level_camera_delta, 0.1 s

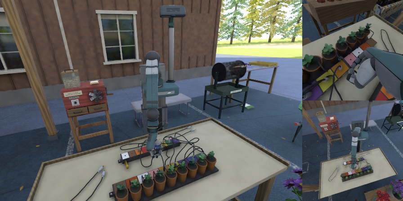R 22 597 664, 49 87 -3, -68 36 -64, 0, tips 18 37 107, 19 52 109, 7 44 63. Base. Camera 712, -2 37 93, 100 5 0

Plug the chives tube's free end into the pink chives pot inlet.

R496473504501501500500t501510495i503490494m500500500 B500500500
